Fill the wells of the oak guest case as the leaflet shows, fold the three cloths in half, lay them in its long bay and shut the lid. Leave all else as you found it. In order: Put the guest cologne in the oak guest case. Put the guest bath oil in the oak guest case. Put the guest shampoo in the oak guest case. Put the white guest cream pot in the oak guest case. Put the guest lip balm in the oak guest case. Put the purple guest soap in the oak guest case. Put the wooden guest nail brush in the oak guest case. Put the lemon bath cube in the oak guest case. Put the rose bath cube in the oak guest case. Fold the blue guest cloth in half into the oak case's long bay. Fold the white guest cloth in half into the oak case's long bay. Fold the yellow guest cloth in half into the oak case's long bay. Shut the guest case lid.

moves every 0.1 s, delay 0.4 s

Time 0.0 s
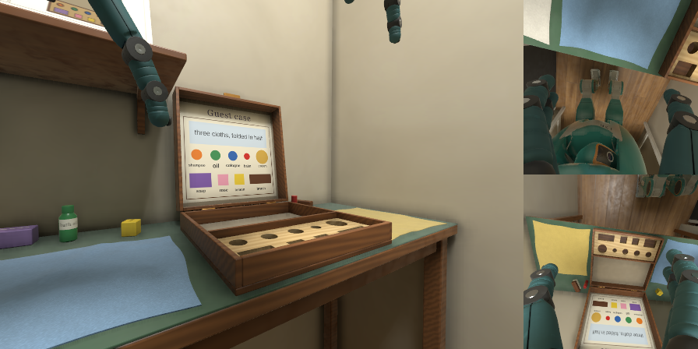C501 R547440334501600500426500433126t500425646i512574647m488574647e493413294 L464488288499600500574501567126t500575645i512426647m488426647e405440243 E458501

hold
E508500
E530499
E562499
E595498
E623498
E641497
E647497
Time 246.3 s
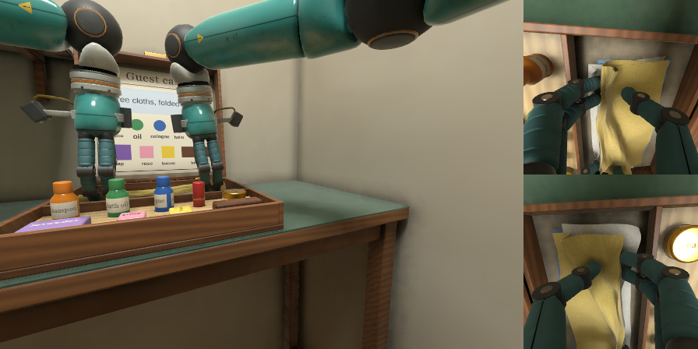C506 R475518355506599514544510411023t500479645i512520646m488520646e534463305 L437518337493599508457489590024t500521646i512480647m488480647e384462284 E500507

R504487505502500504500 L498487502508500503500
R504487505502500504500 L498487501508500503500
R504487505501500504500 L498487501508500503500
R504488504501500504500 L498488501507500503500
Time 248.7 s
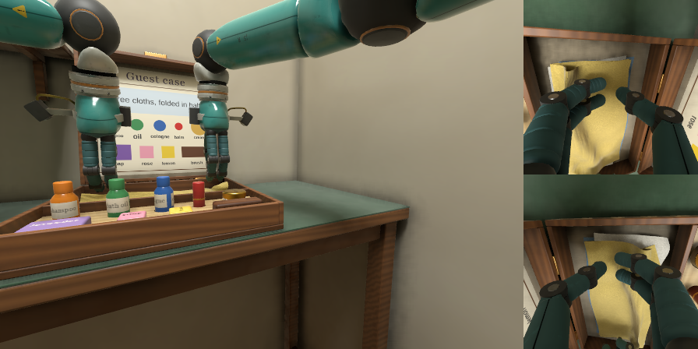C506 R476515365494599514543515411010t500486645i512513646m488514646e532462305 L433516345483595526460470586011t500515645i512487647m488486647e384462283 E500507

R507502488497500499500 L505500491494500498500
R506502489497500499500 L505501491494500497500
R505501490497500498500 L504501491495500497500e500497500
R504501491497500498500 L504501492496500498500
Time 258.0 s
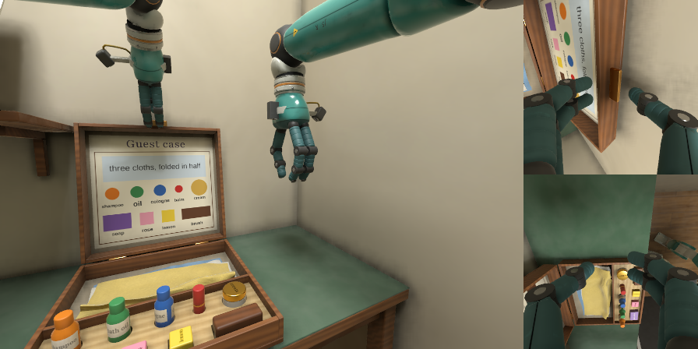C506 R516513356500600500543499410040t500471646i512528647m488528647e548462290 L439481380476578558469438572043t500531645i512470647m488470647e416460286 E500507

L499502501
hold
hold
hold
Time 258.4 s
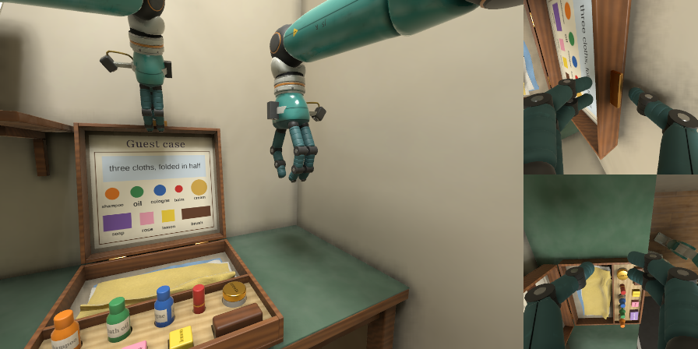C506 R516513356500600500543499410040t500471646i512528647m488528647e548462290 L438483382478583552467444576043t500531645i512470647m488470647e421459287 E500507

hold
L500502500
L500504500
L500505500
L500505500499500499500
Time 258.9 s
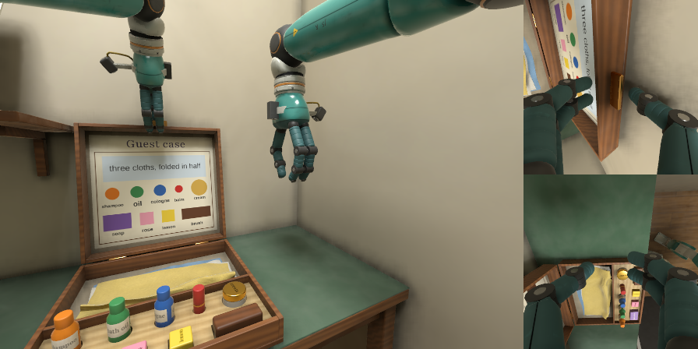C506 R516513356500600500543499410040t500471646i512528647m488528647e548462290 L438484382479584550467445577043t500531645i512470647m488470647e422459288 E500507

L500505500
L501504498499501499500
L502502496
L502500495498500499500
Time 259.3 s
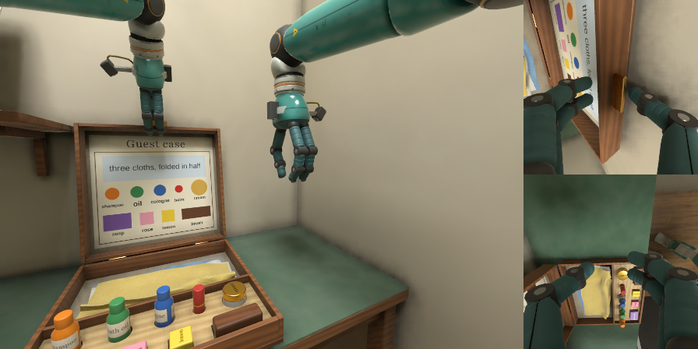C506 R516513356500600499543499410040t500471646i512528647m488528647e548462290 L437486382479584550467446577043t500531645i512470647m488470647e422460288 E500507

L502500495
R500500500 L503500494
L503500494499500500500
L503499495498500500500
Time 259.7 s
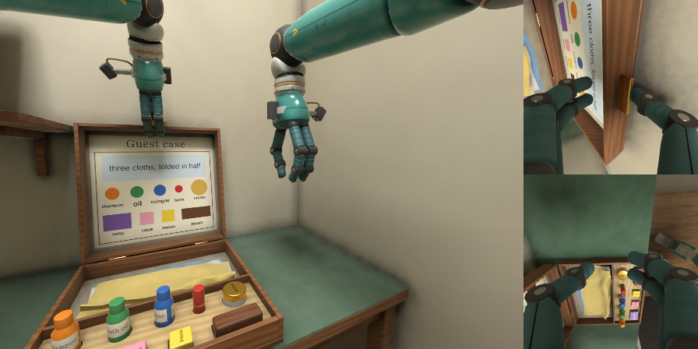C506 R516513356500600500543499410040t500471646i512528647m488528647e548462290 L438487381480585549467447578044t500531645i512470647m488470647e420461288 E500507

L503498495t500498500
L503499495499500499500
L502499495499500499500
L502498495498500499500t500498500
